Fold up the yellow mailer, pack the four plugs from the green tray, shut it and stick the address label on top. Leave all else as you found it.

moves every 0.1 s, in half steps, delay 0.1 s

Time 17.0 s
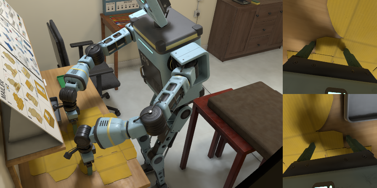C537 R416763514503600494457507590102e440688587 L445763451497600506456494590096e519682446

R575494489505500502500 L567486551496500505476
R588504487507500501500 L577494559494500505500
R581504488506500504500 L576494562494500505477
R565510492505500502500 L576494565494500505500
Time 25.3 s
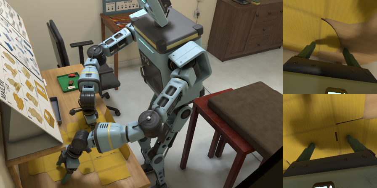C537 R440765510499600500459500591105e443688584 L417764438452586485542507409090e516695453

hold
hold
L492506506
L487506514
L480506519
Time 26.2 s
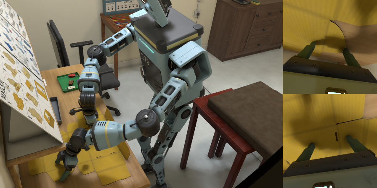C537 R440765510499600500459500591105e443689584 L414764441453587483543505410091e514695455

L490492512
L488484513506504504500
L489482514e502488490
L488480517509502504500e503488492
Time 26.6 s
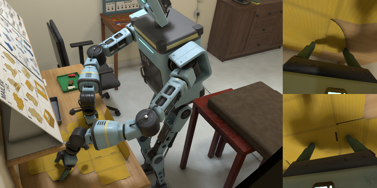C537 R440765510500600500459500591106e443689584 L414762441452586484542506409091e514695455

L488480520513502507500
L487476522520502508500
L489476523525502510500
L490476525530502511500
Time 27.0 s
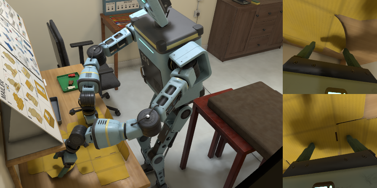C537 R440765510499600500459500591106e443689584 L413757442449586490542514410092e515693453

L490478525534502514500
L489482523538502517500
L491484522537502515500
L492496520527502509500
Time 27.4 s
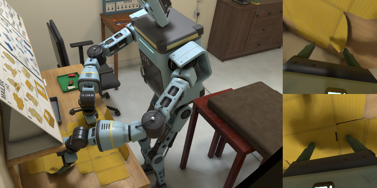C537 R440765510499600500459500591106e443689584 L412750444441580507539536415092e519693450

hold
hold
L493512517507502501500
L493512513510502502500
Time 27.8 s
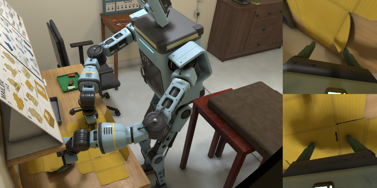C537 R440765510499600500459500591106e443689584 L412748444438577513538544419091e520694450

L498514496521504505500
L503516480533506512500
L505516470537506515500
L502516470535506516500
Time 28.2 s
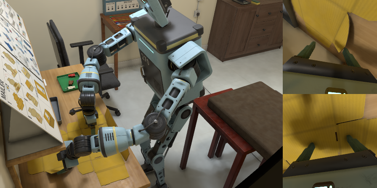C537 R440765510499600500459500591106e443689584 L413749442435573523534555424091e521696451

L498524487529504512500
L493532513523500511500
L484520539520500508500
L475506562520502508500
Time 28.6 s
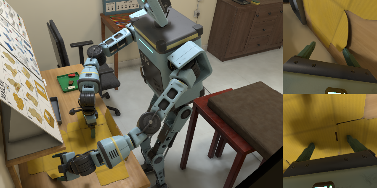C537 R440765510499600500459500591106e443689584 L413753438429560538527572436091e514699457

R496502500500500500500 L498504496499500498500
hold
L507496478
hold
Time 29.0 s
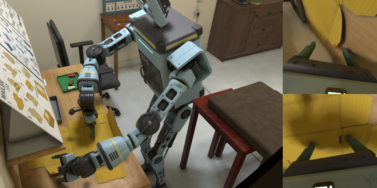C537 R439765511500600500460500592106e442689584 L412754437428559537526573437090e514700457

hold
hold
R505504502 L505506502 B502500501
R512504505 L512506505 B505500501
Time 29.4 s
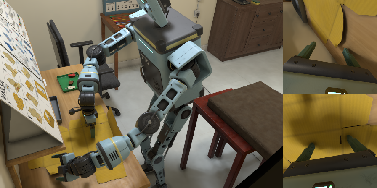C537 R439764511500600500459500591106e442688584 L412753438428558538526573437090e514699457

R515504508 L517506507 B508500500
R516504510 L518506509500500500500 B511500500
R518504509 L521506510 B512500500
R518504509 L518504509 B511500500
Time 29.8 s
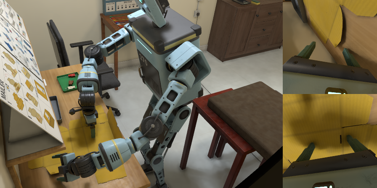C537 R439764511499600500459500591106e438689585 L413753438428558538526573437090e518702453

R514504506 L514502506 B508500500
R509504504 L509502504
hold
R504502503
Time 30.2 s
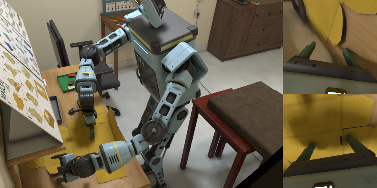C537 R439765510500600500459500591106e435689584 L412753437428558538526573437090e519703449

hold
hold
R501500502 L500500500500500500460
R509494513500508500500 L500500500500500500460
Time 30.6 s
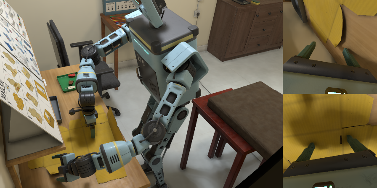C537 R439765511500600500459500591106e435689584 L413753438428558538526573437090e520703449

R518492522500514500500 L500502500500500500460
R517502520500512500500 L502504504503502501460
R513516516500508500500 L501504506504504500488
R508524507 L501504506505506502500
